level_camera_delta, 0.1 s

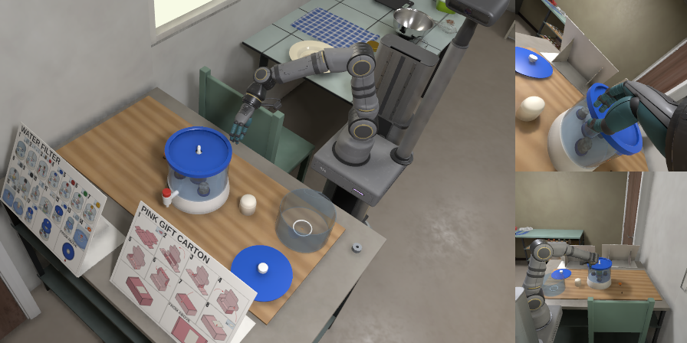R 60 1081 1084, -12 95 -28, -55 -30 -78, 22, tips 13 22 104, 20 57 106, 5 57 105. Base. Camera 1317, 9 75 66, 99 -11 0

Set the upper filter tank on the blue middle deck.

R564523469501466502501t500500500i500500500m500501500 B500500500
